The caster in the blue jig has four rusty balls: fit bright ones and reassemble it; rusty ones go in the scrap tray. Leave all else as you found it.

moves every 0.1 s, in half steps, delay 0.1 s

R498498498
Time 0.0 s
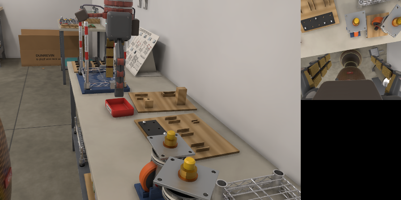C522 R484560411500600500520500402132e399430398

B503501500
B510502500
B521505500
B530507500
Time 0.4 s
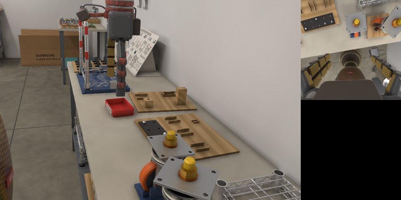C522 R485560411501600500520500402132e400430399

B535508500
B536508500
B534508500
B528507500
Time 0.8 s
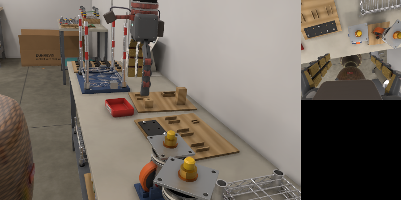C522 R500561418500600499520500402132e413430404

B519504500
R494494496
hold
hold
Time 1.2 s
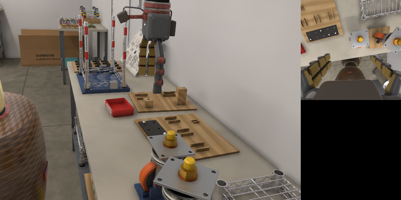C522 R505560420500600499520499402132e420430407

hold
hold
hold
hold
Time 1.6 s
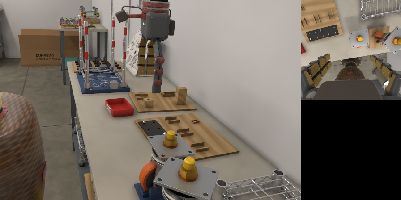C522 R505560420500600500520500402132e420430407

hold
R498496496500500500460
R506498492500498500460
R519500487502496500460
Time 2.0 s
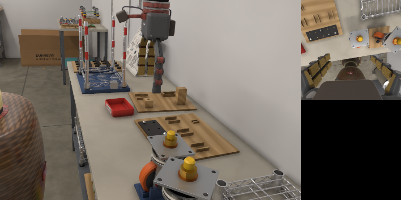C522 R505560420500600499520499402132e420430407

R536504476502490500500
R550508467500486500460
R554516463500486500460
R548518467500488498460
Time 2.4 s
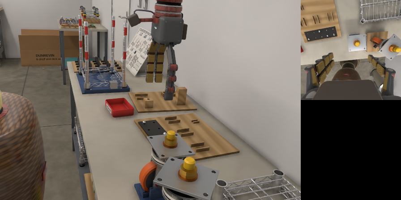C522 R511561416500600500525500403117e426432407

R534516476500492498460
R521510485500494498460
R508504493500496498460
R502500496498498498460
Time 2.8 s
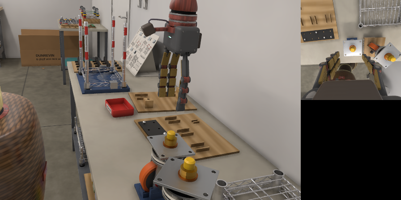C522 R520565411500600501532501405075e434435406

R498496498
hold
hold
hold
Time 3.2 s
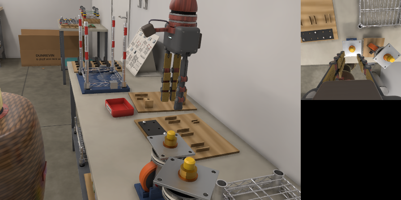C522 R520565411500600500533500405040e434435406

hold
hold
hold
R496494498
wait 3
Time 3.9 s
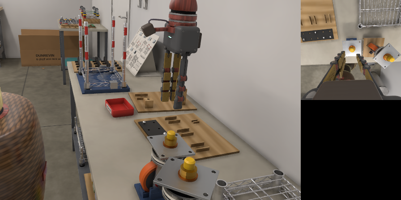C522 R520565411500600500533500405040e434435406

hold
R498512498
R498530496502500500500
R498558494
R502576492
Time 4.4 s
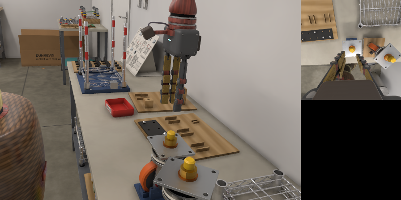C522 R520568411500600500533500405040e436436406

R500580492
R500568494
R498550498
R496536500
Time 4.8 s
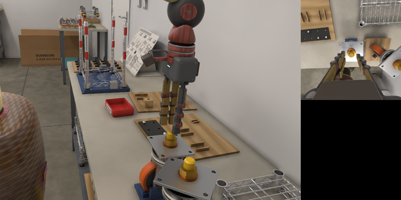C522 R521583409500600501533501405040e445441405

R496518500
R498506498500500500500
hold
hold
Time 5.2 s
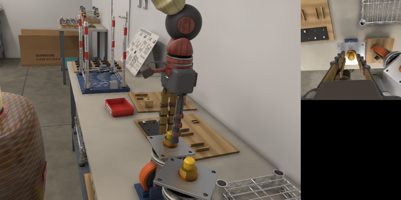C522 R520589410500600501533501405040e448443406

hold
R500496500
hold
R500498500
R500498500
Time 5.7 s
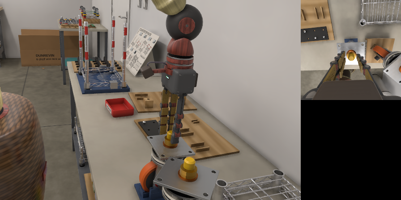C522 R521589410500600501533501405040e448444406

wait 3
R498496498500500500460
hold
hold
R498498500
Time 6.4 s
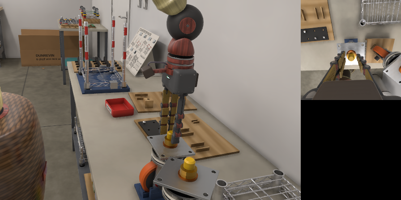C522 R521589410500600500533501405040e448444406

hold
hold
hold
hold
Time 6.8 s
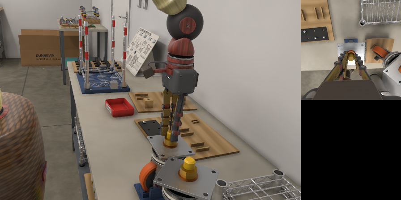C522 R521589409500600500533500405021e448444406

hold
hold
R496496502
R496490502
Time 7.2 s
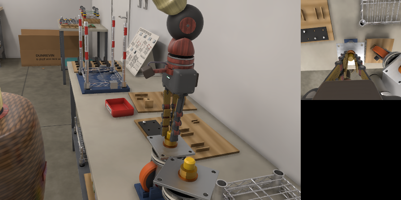C522 R521589409500600500533500405020e448444406

R496484502
R496478502
R496480500
R498482500
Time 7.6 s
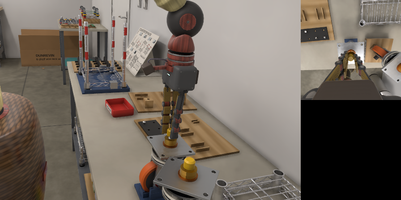C522 R521586409500600500533500405020e447443406

R500486500
hold
hold
hold
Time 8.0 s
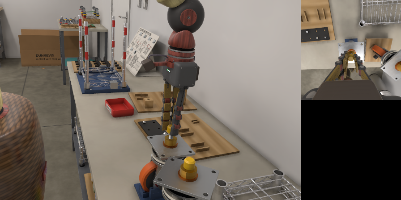C522 R521584410500600500533501405020e446442406

R496484500500502498500
R494472506500508498500
R487464521500522500500
R477468541500540502500
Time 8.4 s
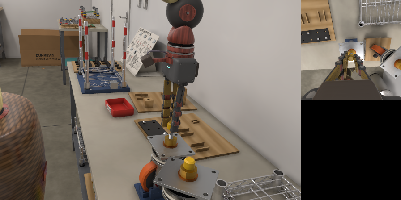C522 R521582410500600501530500405020e444441406

R468482568500566502500
R460498588500586500500
R454514599500598500500
R451526603500602500500
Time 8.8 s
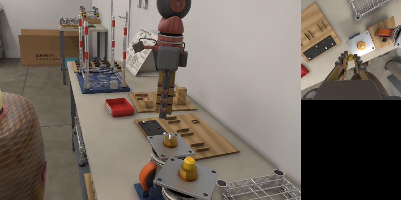C522 R514579425500600499481500402020e439438410

R452546601502602500500
R454568597502598500500
R459592584504586500500
R468608568504572500500
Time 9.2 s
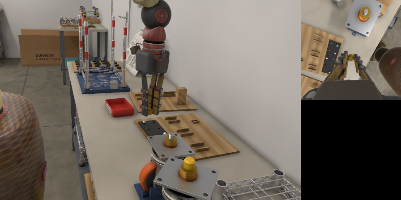C522 R505590445500600499423499436020e439441420

R475622547504552500500
R482626531502536500500
R489618517502522498500
R492606507502512498500
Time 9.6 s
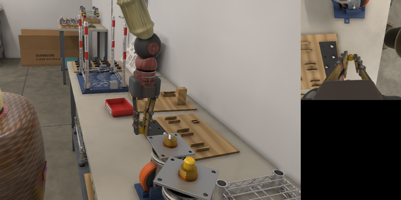C522 R500615455499600499406499465020e451453431

R496584502
R498564498
R500542496
R500528496
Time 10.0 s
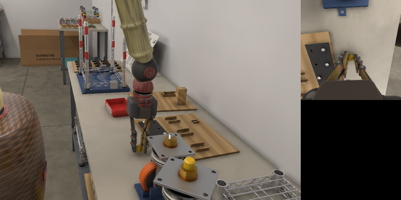C522 R500631456499600500405500468020e461465436

R498512498
R498504498
hold
hold
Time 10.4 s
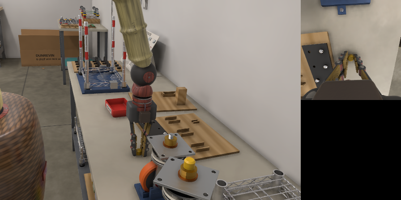C522 R500633456500600500405500468020e463468437

R498500498500500500528
R498498498
R498496498
hold
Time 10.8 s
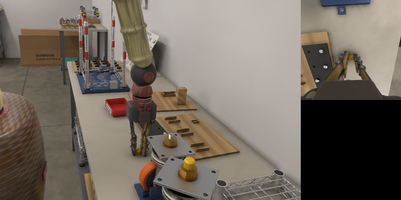C522 R500633456500600500405500468020e462468437

R498486498
R498472498
R500438498500502500500
R500408494500504500500
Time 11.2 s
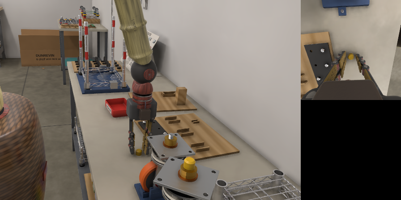C522 R500630456500600500405500468039e461466437

R505378486500510500500
R507366476500520502500
R516362463500536502500
R523368445500552502500
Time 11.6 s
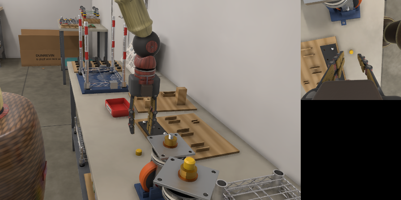C522 R501607453501600500403501478048e450452430

R533382424500572502500
R540400406498590502500
R547424391498606502500
R551446385498612502500
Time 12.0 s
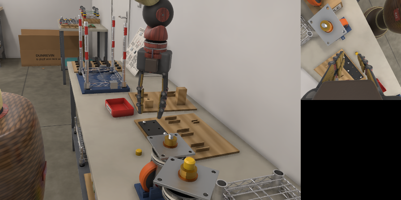C522 R508585438500600501404500530048e439440418

R549468389498608500500
R544486399498598500500
R533506418498580500500
R526520435498562500500
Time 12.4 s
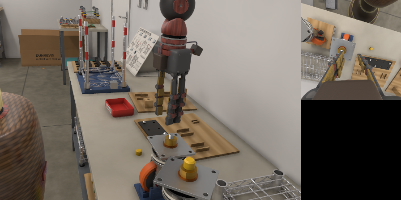C522 R518579417500600501447499585048e440439409

R514540461498538500500
R507554480498518500500
R500554494
R498542498
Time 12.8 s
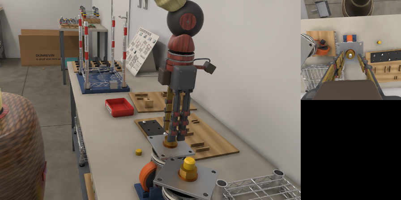C522 R521588410500600500468499595048e447443406

R498520498
R496506498
hold
hold
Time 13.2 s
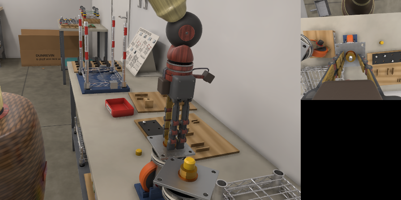C522 R521593410500600500468500595048e450446406

R498498500
hold
hold
R498498498500500500476
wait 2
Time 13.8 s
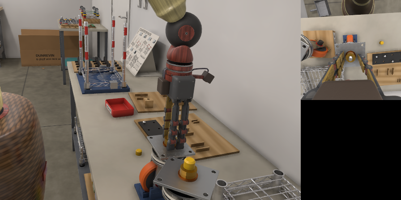C522 R521593410500600500468500595048e450446406

R498496500
hold
hold
hold
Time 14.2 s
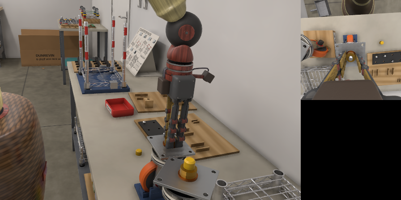C522 R521592409500600500468500595033e450446406

hold
hold
hold
R496500500500476500500
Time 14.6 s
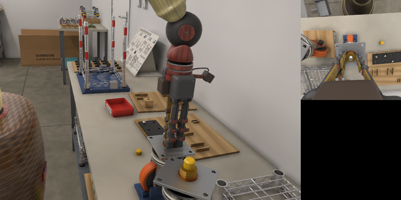C522 R521592409500600500468500595032e450446406

R496500500500428500500
R498498500500388500500
R500498500502372500500
R500498500502370500500
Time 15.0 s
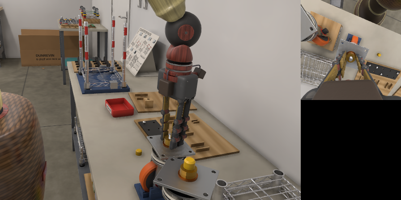C522 R521592409500600499425500567032e450446406

R500498500502372500500
R500498502502372500500
R500498502502372500500
R500498502502372500490
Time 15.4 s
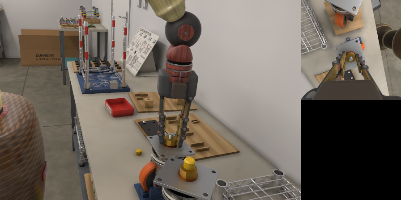C522 R521592409500600500400500495032e450446406

R500498502502372500500
R500498502500372500500
R498498502500372500500
R498498502502372500500
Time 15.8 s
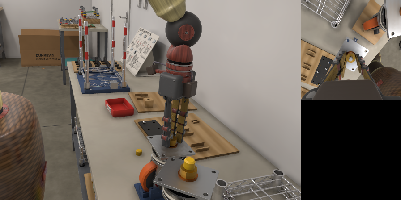C522 R521592409500600500449500414032e450446406

R498498502502372500500
R498498502502372500500
R498498502502372500500
R498500502502372500500
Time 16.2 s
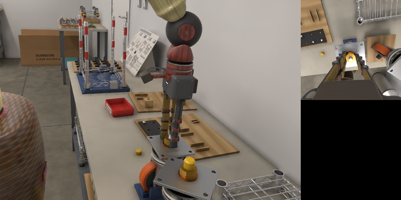C522 R521592409500600500534500406032e450446406

R498500502502372500500
R498500502502372500500
R498500502502372500500
R498500500502372500500
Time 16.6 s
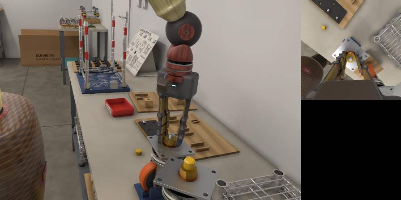C522 R521592409500600500594500466032e450446406

R498500500502372500500
R498500500500372500500
R498500500500372500500
R498500500500372500500
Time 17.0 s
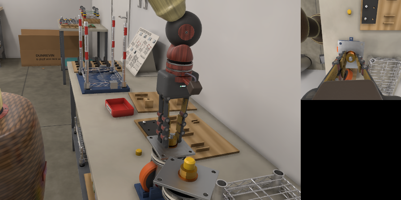C522 R521592409500600500591500541032e449446406

R498500500500372500500
R498500500500398500500
R498500500502446500500
hold
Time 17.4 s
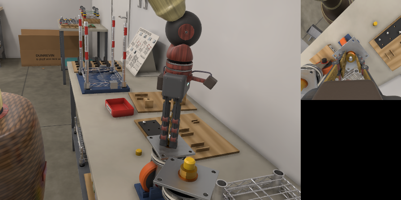C522 R521592409500600500527500596032e449446406

R498500500500498500500
hold
hold
R498496500
hold
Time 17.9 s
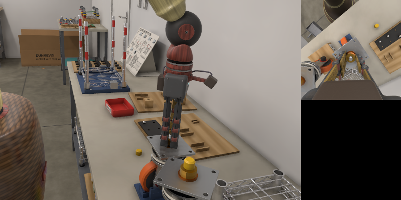C522 R521592409500600500524500597032e449446406

hold
hold
R498496500500500500510
hold
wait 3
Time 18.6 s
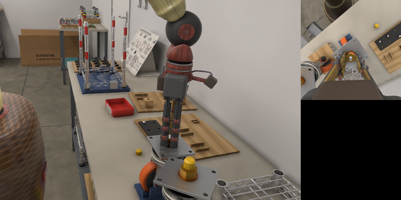C522 R521592409500600500524500597032e449446406

hold
R498498498500502500500
R500500498500536500500
R500500498500582500500
